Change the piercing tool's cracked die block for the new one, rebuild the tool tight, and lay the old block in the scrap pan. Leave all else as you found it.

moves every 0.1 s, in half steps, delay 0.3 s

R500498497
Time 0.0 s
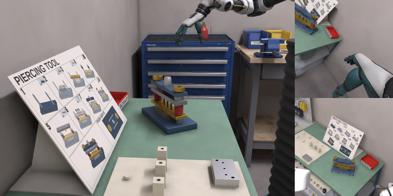C518 R549544608500600500404500473096t515488623i521606624m504606625r487607622l472604602e640505658

hold
Ri501500500r500489501l500498501
R499496496i502500500m501500500r500458494l502476507
Rm502500500r502436467l506446496
Rm502500500r503448447l507438468
Ri501500500r502476454l504461454
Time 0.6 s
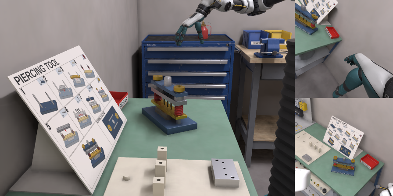C518 R549544608500600500404500473096t515488623i522605624m504606625r487600622l472603603e640503658

Rr501496475l502487462
Rr500500493l500501483
hold
Rr500500498l501500498 B502503504
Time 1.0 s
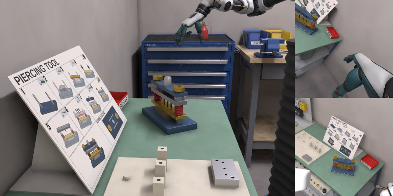C518 R548544608500600500404500473096t515488623i523605624m506606625r490540571l478538570e640504658

B507513513
B514525525
B521536536
B525545545
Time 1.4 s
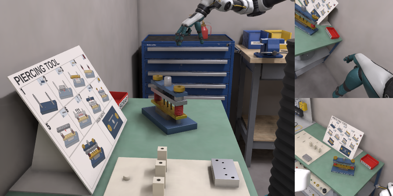C518 R548544607500600499404500472096t515488623i524605624m506606625r490540567l479539560e639504657

B528551551
B529553553
B528551551
B525547548
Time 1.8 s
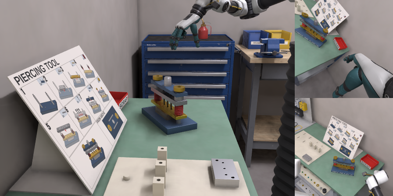C518 R537543571500600500408500461096t515488623i524605624m506606625r490540566l479539560e624506636

B521539540
B516529530
B510517517
hold
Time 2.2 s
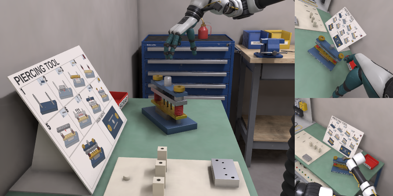C518 R529544523500600500415500447096t515488623i524605624m506606625r490540566l479539560e605504601

hold
hold
hold
hold
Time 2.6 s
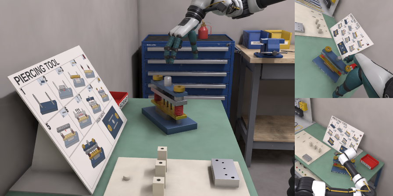C518 R528544510500600500417500444096t515488623i524605624m506606625r490540566l479539560e599503587

hold
hold
hold
hold
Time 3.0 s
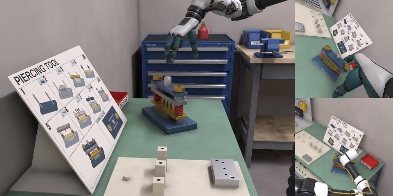C518 R529543511500600500417500444096t515488623i524605624m506606625r490540566l479539560e600504588

hold
R487496498500512500500t500503501i500496501m500496500
R475496497500522500500t500512501i500485501m500488500
R468498493500530500500m500488500
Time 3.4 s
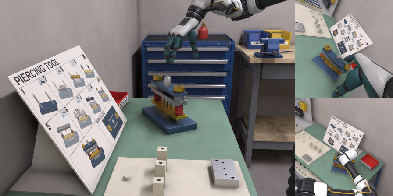C518 R528544511500600500417500444096t515488623i524605624m506606625r490540566l479539560e600504587

R465498495501534501500t500513500i500489500m500488500
R465500495501534501500t500511500i500489500m500488500
R465500498503534500500t500513500i500489500m500488500
R469502500503536500500t500507500i500496500m500489500
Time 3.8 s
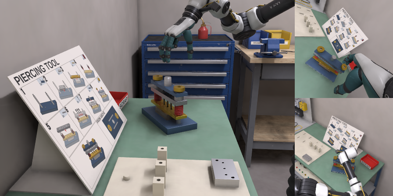C518 R523543511500600499409500458079t515499624i524591626m506595625r490540566l479539560e599523576

R472504500501536501500t500505500i500496500m500495500
R469514500501534501500t500499500i500499500m501500500
R462526498500532500500t500512499i500492499m500495499r500501499l500500499
R462534498500532500500t500503500i500499500m500499500r500501500l500500499
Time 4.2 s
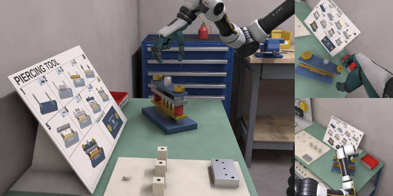C518 R516544511500600499402500483056t515511624i524582626m506581625r490540566l479539560e597537556

R466538500501528501500t501514498i500493499m500492498r500501499
R480528500501520501500t500497500i500503500m500501500r500500501l500500501
R493512499501510501500i500502500
hold
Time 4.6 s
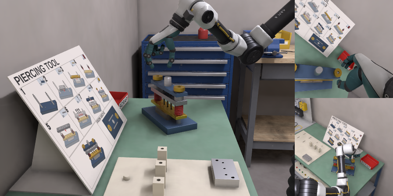C518 R508550511500600499400501505045t515517624i524577625m506578625r490540566l479539559e595542541

hold
hold
R503496500
R503498500
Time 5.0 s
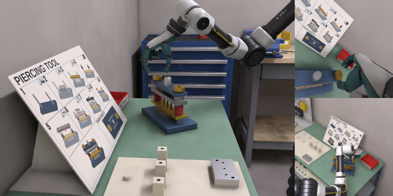C518 R506553511500600500401500512049t515515624i524579625m506579625r490540566l479539560e595543537

R504510501
R506520500
R506524500501500499500
R504520499
R503510500
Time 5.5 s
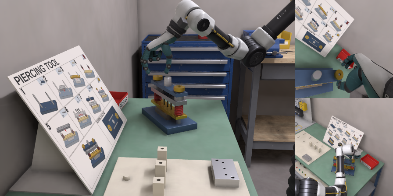C518 R506555511500600500401500512049t515515624i524579625m506579625r490540566l479539560e596543537

hold
R503496500
hold
hold
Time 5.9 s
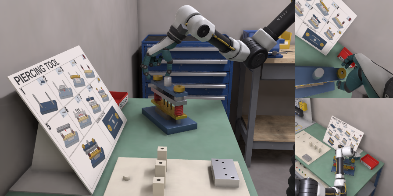C518 R506559511500600500401500512049t515515624i524579625m506579625r490540566l479539560e598545537

hold
R504494499
R504492499
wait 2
R503496497
hold
Rt500505500i500495500m500496500
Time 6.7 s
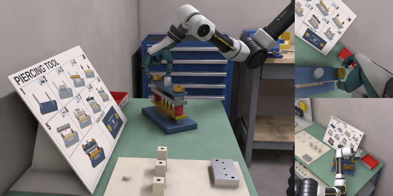C518 R506559511501600500401500512049t515515624i524579625m506579625r490540566l479539560e597545537

hold
Ri500495500m500496500
Rt500504500i500495500m500496500
R503496500i500495500m500496500
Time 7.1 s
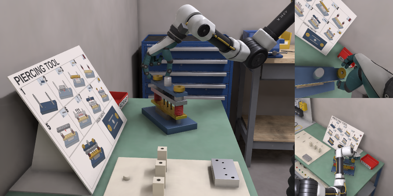C518 R506559511500600500401500512045t515517624i524577625m506577625r490540566l479539560e598545537

Rt500503500i500495500m500496500
Rt500503500i500495500m500496500
Rt500503500i500500499m500496500
Rt500503501i500501500m500496501
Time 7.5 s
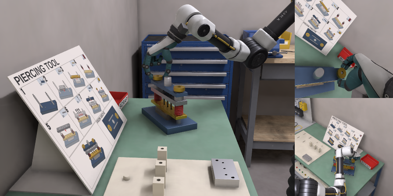C518 R506559511500600500401500512035t515521624i524571625m506572625r490540566l479539560e597545537

Rt500504500i500501500m500496500
Rt500501500i500501500m500501500
Rt500508498i499496499m500496498r500500499l500500499
R503496500500486500500t501517495i499491498m500491496r500500497l501500497
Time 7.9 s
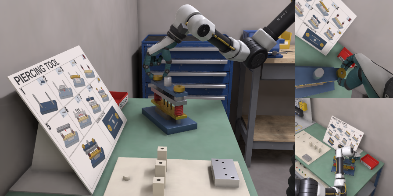C518 R506559511500600500401500512030t515524625i524571625m506568626r490540566l479539560e597545537

R501496499500450500500t502524492i499488497m500487495
R501496499500418500500r500500497
R503496497497404500500t500526491i499487497m500488496r500500497l501500497
R506496494497404500500t495528489i498484496m500488495r500500497
R506496492497402500500t493531488i498482495m500486494r500500497
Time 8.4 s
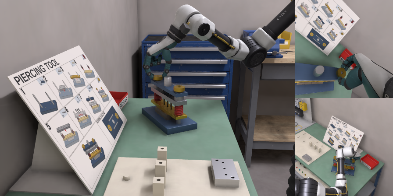C518 R506559511501600501400501497027t518526624i523570625m506567625r490540564l479539558e597544542

R507496493499416499500t494530488r500500497l500500498
R504496496497454500500t500530488m500484493l500500498
Rt504530488r500501497l500500498
R504496499500498500500
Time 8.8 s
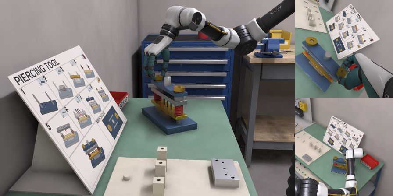C518 R506559511500600501425501434026t516528624i523570625m506567625r490540561l479539555e594534557

Rt507531488i498486496l500501499
hold
R504496499500504500500t504519494i499491498m499490496
R504496499500514500500t500503500i500498500m500498500l500499500
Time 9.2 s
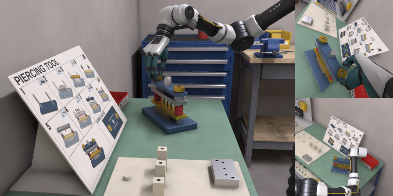C518 R506559511500600500440500420025t511527623i524568625m506568625r490541558l479539553e592531558

R504496499500524500500t500498500i500502500m500502500
R504496499500532500500t500496500i500504500m500504500
R503496500501540499500t502491500i500508500m500508500r500500502l501500502
R503496500500550500500t503484500i500514500m500514500l500500503
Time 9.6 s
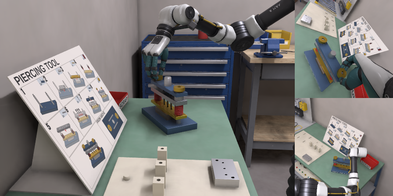C518 R506559511500600500437500422026t511527624i524568625m506568625r490541557l479540552e592532558

R501498499501552499500t503488500i500509500m500510500r500499506l501499503
R496502493506540492500t502494500m500505500l500501504
R489504491510522485500t502500500l500500504
R486508491513510473500r500500502
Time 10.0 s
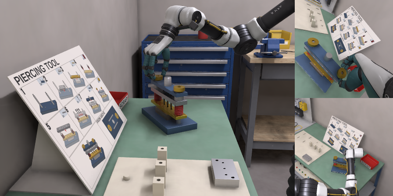C518 R506559511500600500418500443044t512518624i524577625m506577625r491541559l479539554e595535557

R487510493516502468500r500500502
R490510493516500465500l500500501
R486508497513498470500
R469500511509498483500r499500501
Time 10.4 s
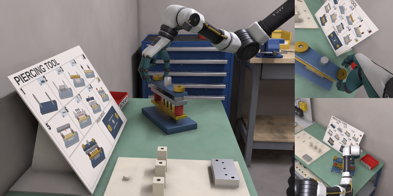C518 R505560510512599505409513461054t515512624i524582625m506582625r491540564l478539558e591538543

R453496512
R445494493t498506500
R458494463t500509501
R488496442t503510501
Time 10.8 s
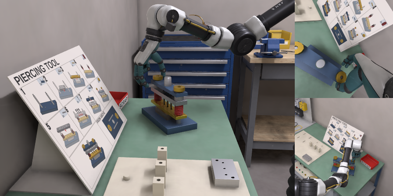C518 R501563510533594513414535463059t517507624i524582625m506582625r490540565l478539559e582529528

R522496445t506508501
R551496469500502503500t510504501
R561496505t506499500
R545496540t502495500
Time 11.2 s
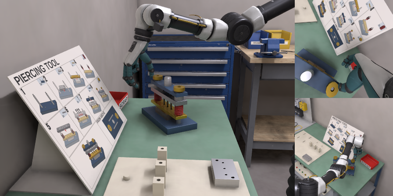C518 R493562506533593514414535462053t507513624i524582625m506582625r490540566l478539559e576520518

R515496555t499494500
R478498552t495492500
R453498532t490496500
R443494497t490504499
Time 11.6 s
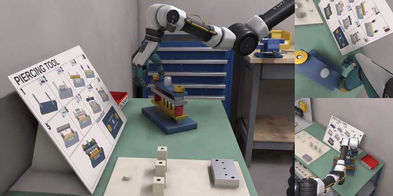C518 R503562504531594514414534463048t520519624i524582625m506582625r490540566l478539559e582531524

R456494461t494510500
R488494442t499510500
R522494445t504509500
R553496471t509505501
